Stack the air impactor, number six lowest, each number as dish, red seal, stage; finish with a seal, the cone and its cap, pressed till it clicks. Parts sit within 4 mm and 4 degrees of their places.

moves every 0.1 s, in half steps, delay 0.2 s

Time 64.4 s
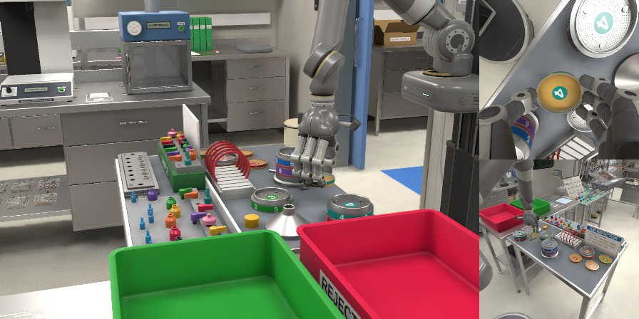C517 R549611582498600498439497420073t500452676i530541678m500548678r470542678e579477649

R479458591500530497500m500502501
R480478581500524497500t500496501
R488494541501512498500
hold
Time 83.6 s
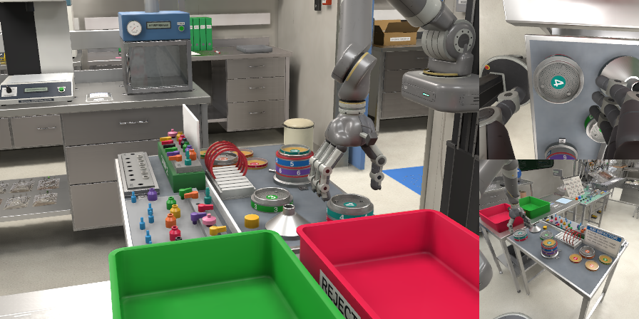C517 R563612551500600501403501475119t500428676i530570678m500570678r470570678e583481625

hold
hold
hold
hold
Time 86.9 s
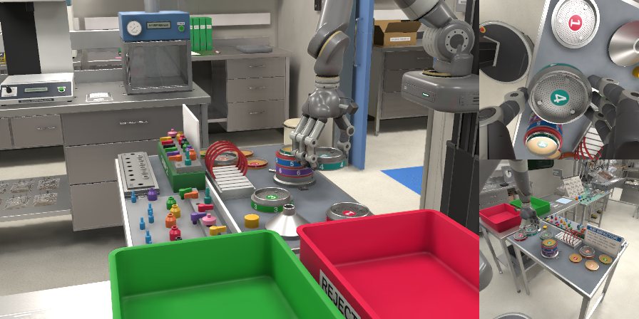C517 R552601585500600500416500445102t500437676i530556678m500563678r470556678e586469652

R465488602501468498500
R466494601501470498500
R471500589501476498500
R476506573502484501500
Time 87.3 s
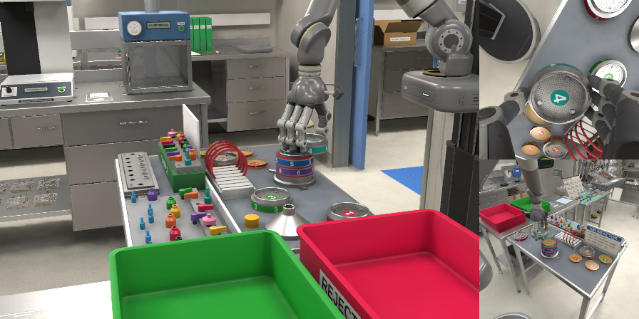C517 R544598607500600500433500426102t500437676i530556678m500563678r470556678e589466669

R484514546502494501500
R493516522
R497510508
hold
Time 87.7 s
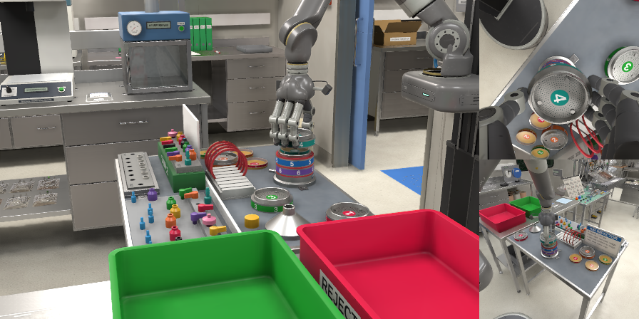C517 R538600623500600500443500418102t500437676i530556678m500563678r470556678e590467678

hold
hold
hold
R502508501
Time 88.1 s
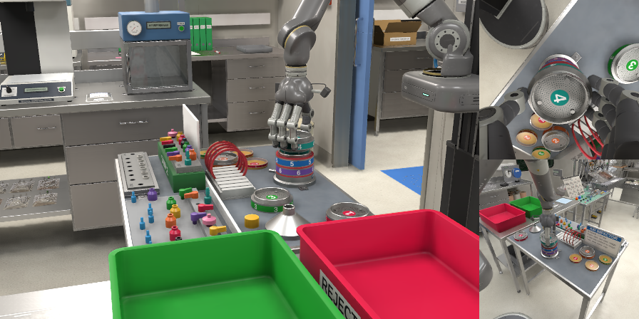C517 R538601624500600500442500418102t500437676i530556678m500563678r470556678e589467678

R502516501
R502522501
R500522500t500514500i500495500m500489500r500494500
R500516500t500505500i500498500m500496500r500498500
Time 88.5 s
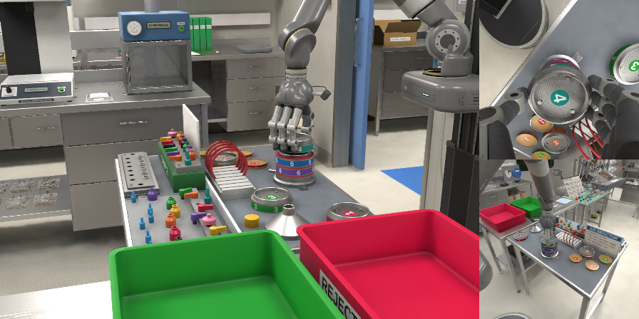C517 R538604624500600500442500418102t500437676i530556678m500563678r470556678e588468678

R500510500t500499500i500501500m500501500r500501500
Rt500498500i500502500m500502500r500502500
Rt500497500i500503500m500503500r500503500
Rt500496500i500504500m500504500r500504500
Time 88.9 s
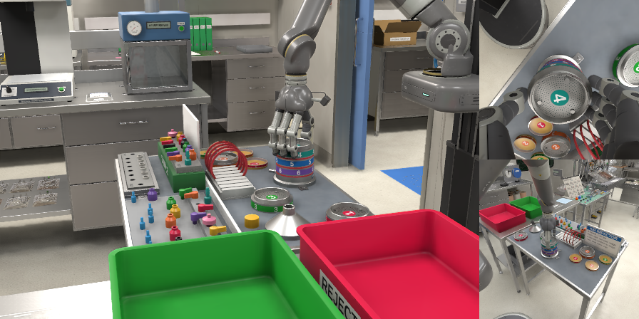C517 R538607624500600500442500418106t500435676i530557678m500564678r470557678e586470677

Rt500491500i500512500m500509500r500511500
Rt500493500m500505500
Rt500496500m500501500
hold
R500498500
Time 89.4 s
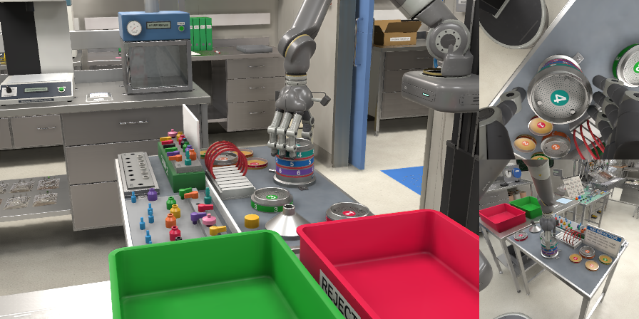C517 R538607624500600500442500418120t500428676i530567679m500572678r470567679e586470677

R500490500
R500478500e510492510
R498462503
R493454509
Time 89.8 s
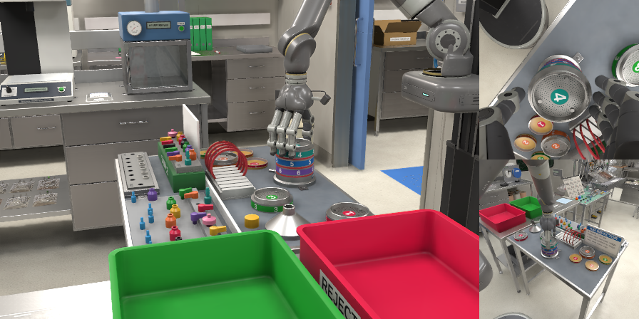C517 R538605624500600500442500418120t500428676i530569679m500571678r470569678e587469677

R477460523
R458472541500496500500
R439488559498486499500
R429498571500476500500t500505500i500497500m500496500r500497500
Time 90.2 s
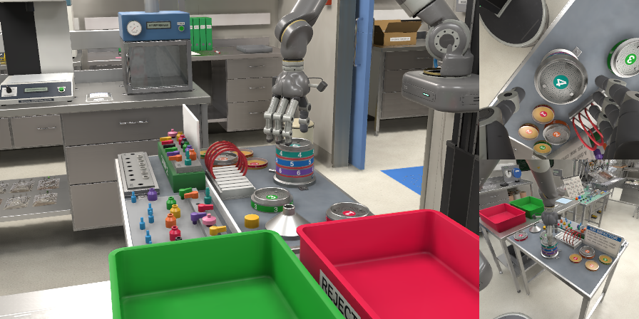C517 R534597628500600500443500418120t500428676i530569679m500570678r470569678e591466680

R425508576500468500500t500513500i500490500m500488500r500489500
R423514575499466502500i500489500m500488500
R425518576500464503500i500490500m500495500r500491500e474548543
R425520576500464503500t500505500i500496500m500495500
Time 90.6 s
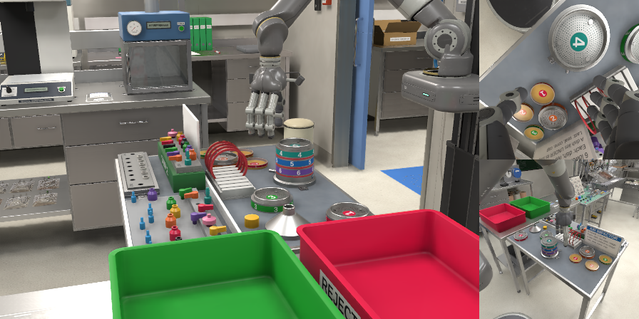C517 R519597643500600499460500408105t500435676i530563679m500563678r470563678e588472688

R425522576500464503500t500494500i500500499m500498500r500499500
R426524574500462503500t500504500i500496500m500492500r500495500
R427526573499462504500t500502500i500499500m500498500r500499500
R428528576499464504500t500507500i500496500m500497500r500497500
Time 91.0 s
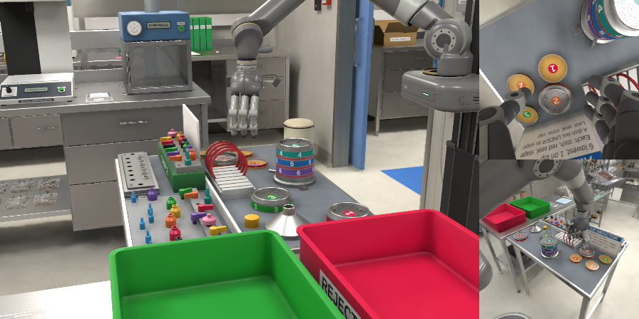C517 R502601660499600499487499401097t500438676i530558678m500558678r470557678e581483696

R428532576500464503500t500514499i500493500m500494500r500494500
R429536571500464503500t500501500i500501500m500502500r500501500
R431540568500464503500i500503500m500503500e468582505
R434544568500466503500t500494500
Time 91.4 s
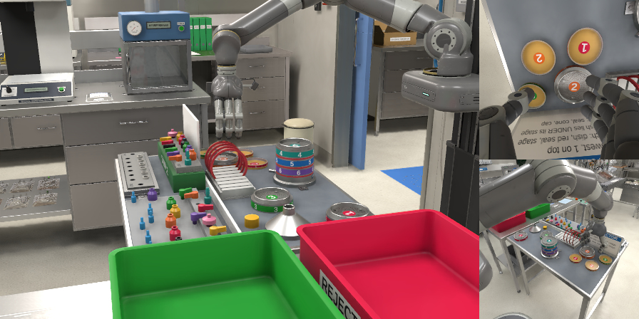C517 R485608676499600497515497401082t500447676i530552678m500552678r470552678e575497700

R445548556500478503500
R458548541500490503500
R474538523502496504500
R488526509
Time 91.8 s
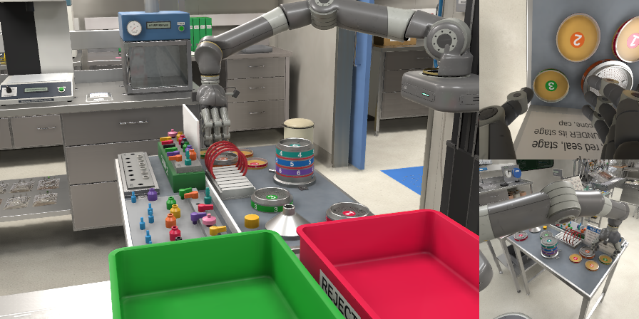C517 R472618689499600496535497406090t500442676i530556678m500556678r470556678e568516699

R498512503
hold
hold
R500498500500500500500
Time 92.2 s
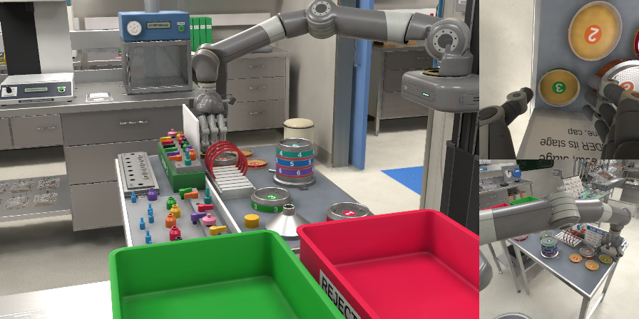C517 R470623691498600497536498407090t500442676i530556678m500556678r470556678e565523697

hold
R500506497
R500514497
R500522497
R500522500
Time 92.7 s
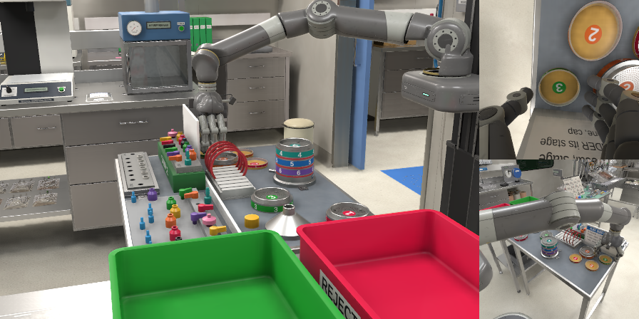C517 R470623691498600497536498407090t500442676i530556678m500556678r470556678e565523697

R500520500t500508500i500492500m500491500r500492500
R500512500t500512500i500488500m500488500r500489500
R501506498i500489500m500489500r500489500
Rt500501500i500501500m500500501r500501500
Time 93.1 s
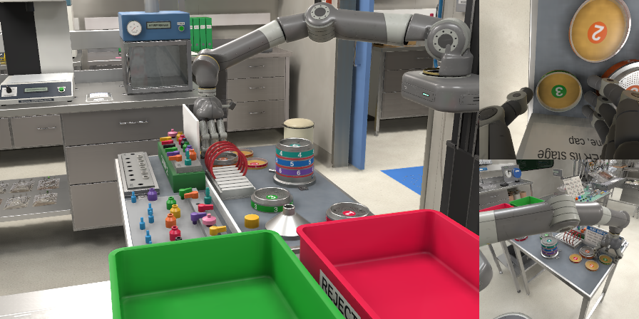C517 R470628691498600497536498407088t500443676i530555678m500554678r470554678e565526697

Rt500504500i500503500m500498500r500502500
Rt500508499i500501500m500495500r500501500
Rm500494499r500499499
Rt500510499i500495499m500491499r500495499
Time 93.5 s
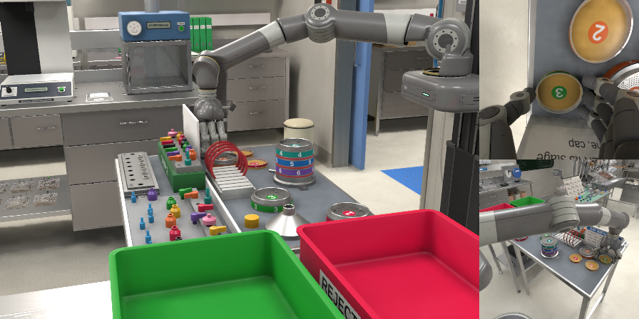C517 R470628691498600497536498407080t500448676i530548678m500551678r470548678e565526697

Ri500495499m500489499
R500496500t500510499m500488499r500496500
R500486500i500497500r500497500
R508470496m500487499
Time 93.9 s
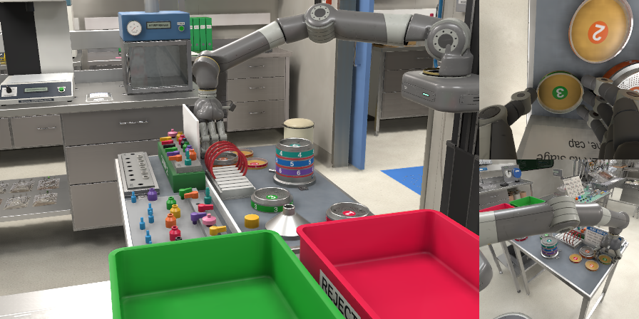C517 R470629691498600497536498407078t500450676i530544677m500551678r470544678e565526697

R522454492t500510499
R539442483500504500500e529430531
R556438470500510500500
R568440459498518499500
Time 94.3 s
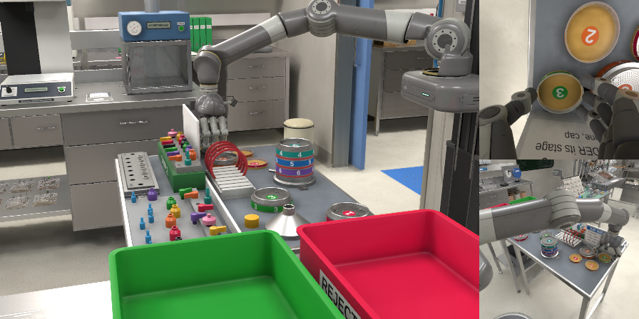C517 R472623690497600497536498407078t500450676i530543678m500551678r470543678e567520699

R574444451498528499500
R575450447498534499500
R575456444498534499500
R575460440500534497500e539432493
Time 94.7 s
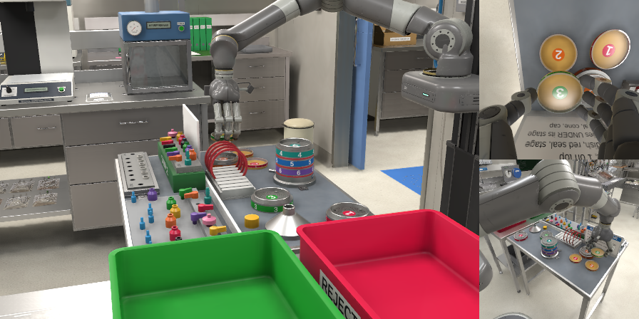C517 R486610682496600497523498403078t500450676i530543678m500551678r470543678e576500705

R574464436500536497500
R570466433498536499500
R568470429498536499500
R568474426498534499500
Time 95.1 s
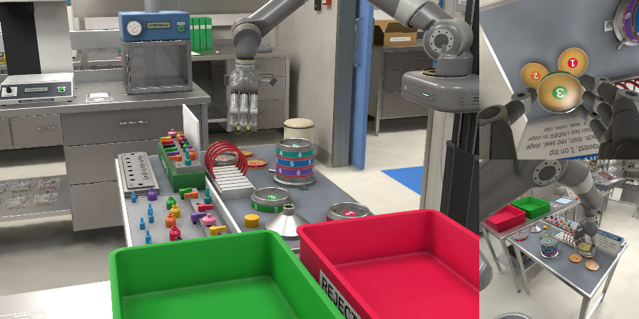C517 R503601669496600498496498400078t500450676i530543678m500551678r470543678e585483703

R565476424498534499500
R563480423500536497500
R563484420500536497500e517466460
R558490416498534499500
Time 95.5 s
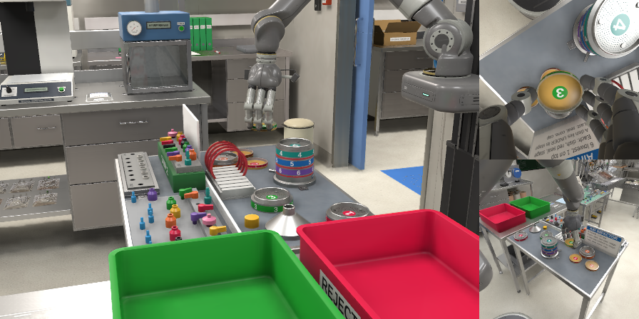C517 R518595653495600499469497405078t500450676i530543678m500551678r470543678e592471695

R556494416498534499500
R549500422498530499500
R539508431498520499500
R526514451500510500500
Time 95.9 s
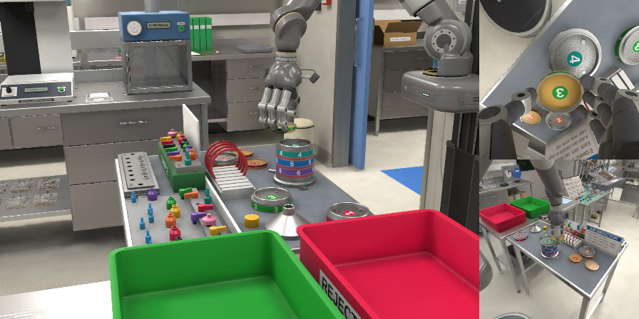C517 R531593636495600500445497417078t500450676i530543678m500551678r470543678e596463684

R514516473
R506512487498500499500
hold
hold
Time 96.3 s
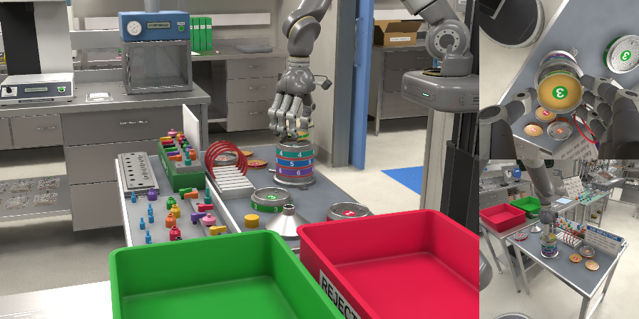C517 R538595624495600501437498422078t500450676i530543678m500551678r470543678e595462677

hold
hold
R502502501
R502504504
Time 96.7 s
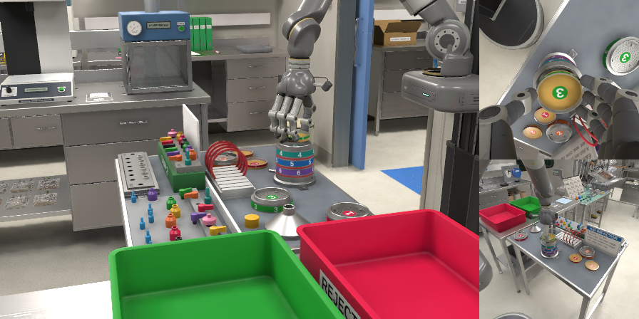C517 R538596624496600500437498422078t500450676i530543678m500551678r470543678e594463677

R502506504
R502508504
R502512501
R500514500t500508499m500490499
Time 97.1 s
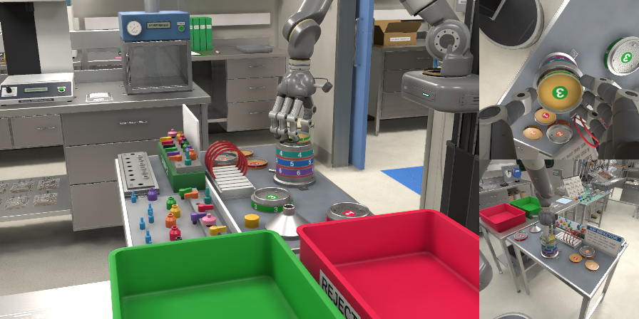C517 R538597625496600500437497422078t500450676i530543678m500551678r470543678e594463677

R500512500t500503500i500499500m500497500r500499500
R500508500t500499500i500501500m500501500r500501500
Rt500498500i500502500m500502500r500502500
Rt500497500i500504500m500503500r500504500
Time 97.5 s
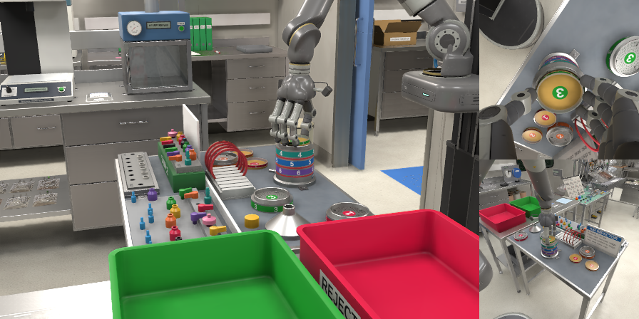C517 R538600625496600500437498422079t500450676i530543678m500552678r470543678e592464677

Rt500496500i500505500m500504500r500505500
Rt500491500i500513500m500508500r500513500
Rt500493500m500505500
Rm500501500r500508500
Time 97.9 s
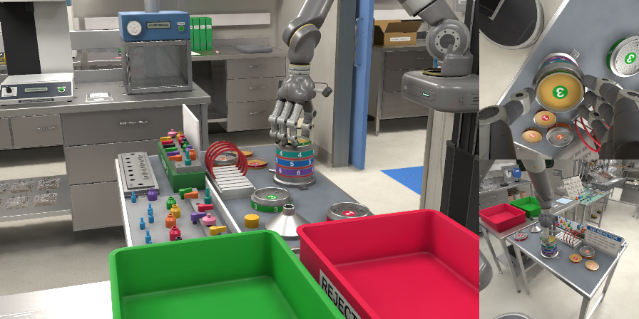C517 R538600625496600500437497422086t500446676i530548678m500556678r470548678e592464677

Ri500503500m500498500
R500490500
R500478500
R497460498502504504500e522480497
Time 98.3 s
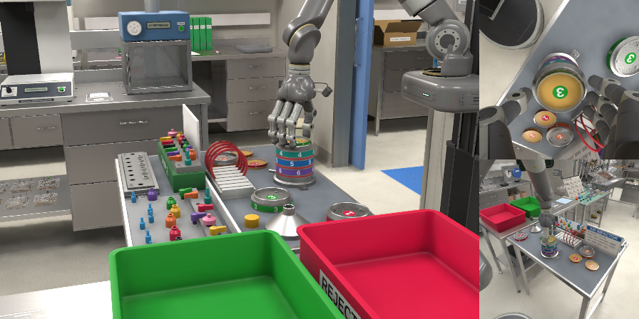C517 R538600625496600500437498422095t500441676i530557678m500558678r470557678e592464677

R489450494505508509500e531472486
R479456488509514517500e529474467
R466470481511520521500t500504500i500495500m500496500r500495500e518480451
R459486478513522523500t500512500i500487500m500488500r500488500e503490441
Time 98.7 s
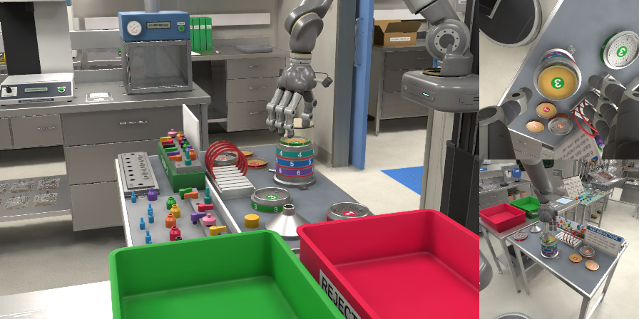C517 R536591624491600503434496425094t500441676i530557678m500558678r470557678e597460676

R455496477513522526500m500488500r500488500e490500439
R453504476513522526500t500511500i500488500m500488500r500488500
R456512475513522526500t500511500i500488500m500488500r500488500
R456516475515522527500t500511500i500488500m500488500r500488500
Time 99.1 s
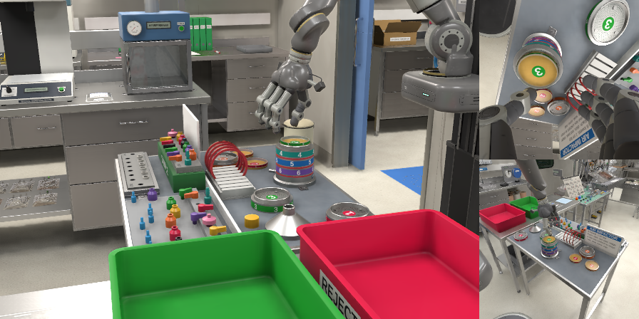C517 R527588619475596515423489437074t500450676i530546678m500547678r470547678e598458664

R456518475515522527500t500512500i500488500m500488500r500488500
R456520475512522527500t500512500i500488500m500487500r500488500
R456522478513522528500t500512500i500488500m500487500r500488500
R456522478515522527500t500512500i500495500m500494500r500495500
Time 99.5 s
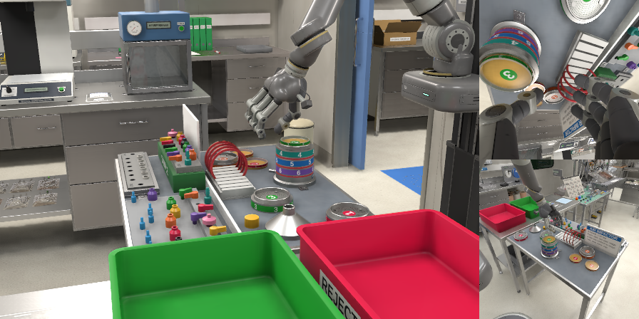C517 R517591614461588529416480449047t500462676i530532678m500533678r470532678e593463650

R456524475515522527500t500506500i500495500m500495500r500495500
R456526478515522527500i500500501m500499500r500499500
R455526480515520527500t500504498i500497499m500496499r500497499
R455526480513520526500t500503500i500498500m500498500r500498500
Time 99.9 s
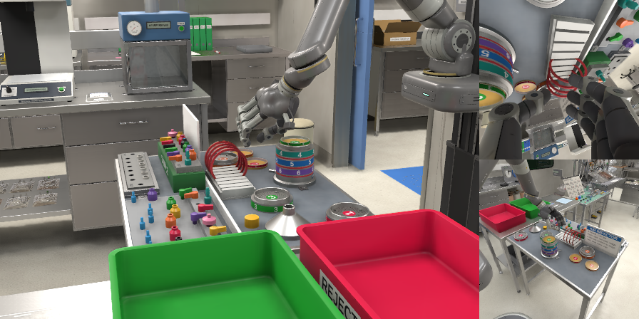C517 R507596609451575544414467461027t500474676i530524678m500524678r470524678e586473635

R456528481513522526500t500504499i500498499m500497499r500498500
R455528483515522527500t500507498i500496499m500496499r500497499
R455528483513522526500t500500501i500500501m500501500r500500501e483594438
R457530487511518521500t500498501i500501501m500501501r500500501
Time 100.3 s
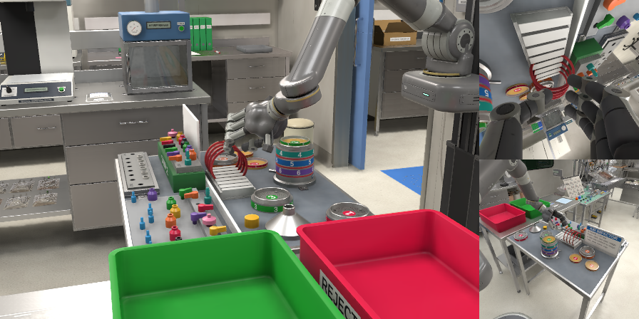C517 R497601605447561559416454472021t500477675i530522678m500521678r470521678e582488619

R458530495511514519500m500502501
R468522502506508512500
R481514505
R491506508
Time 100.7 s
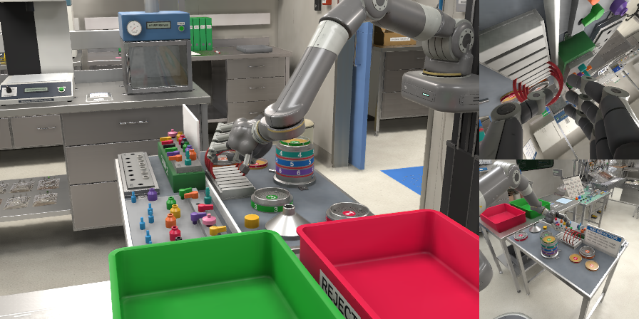C517 R488607603448548571420444479021t500477676i530522678m500521678r470521679e578508607

R498502503502498501500
hold
R503500500500500500500
R499500504
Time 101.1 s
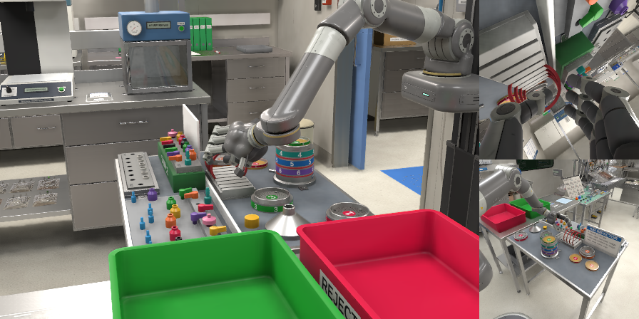C517 R486608604447547571421443479022t500476676i530522678m500521678r470521679e578512606

R494504508
R490508513
R488512519
R487512520t500504500i500495500m500495500r500495500
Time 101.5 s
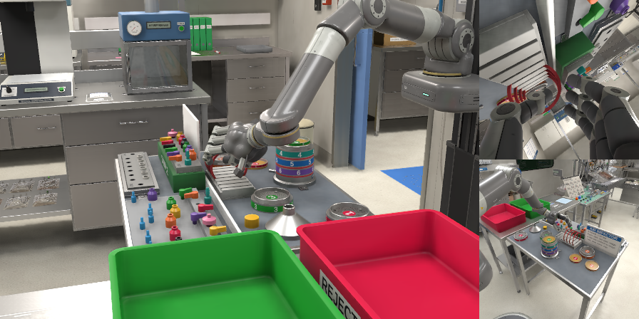C517 R485608605447547571421443479022t500476676i530522678m500521678r470521679e577512606

R486510517t500505500r500494500
R489508514t500505500i500494500m500494500r500494500
R493506509t500505500i500494500m500494500r500494500
R496502505t500505500i500494500m500494500r500494500
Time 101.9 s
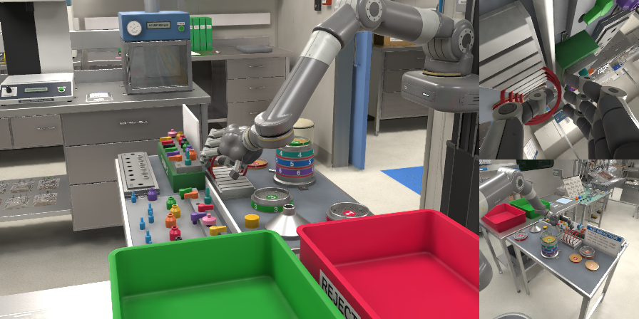C517 R482611608447547571421443479015t500480676i530518678m500517678r470517679e576514608

R499500502t500505500i500494499m500494499r500494499
Rt500505500i500494499m500499499r500494499
Rt500502500i500495500
Rt500503498i500499499m500497499r500499499
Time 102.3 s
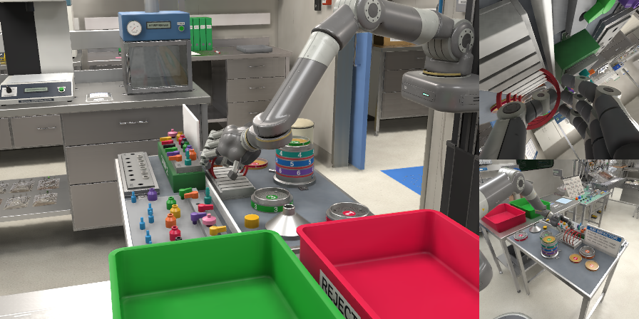C517 R481611609447547571421443479004t500485676i530511678m500512678r470510678e575515609

Rt500505497i500499499m500494498r500498499
Rt500508496i500498498m500492497r500497498
Rt500507497m500493498
R500490500m500492498
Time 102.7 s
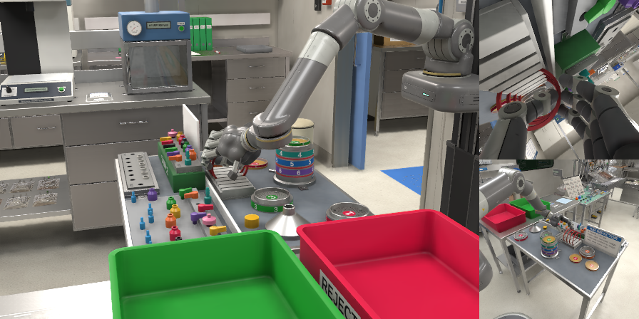C517 R481612609447547571421443479002t500487675i530508677m500512678r470507677e575515609

R500476500r500499500
R502454501498500499500m500492497
R503440502494500498500
R508434506482498496500e508416545
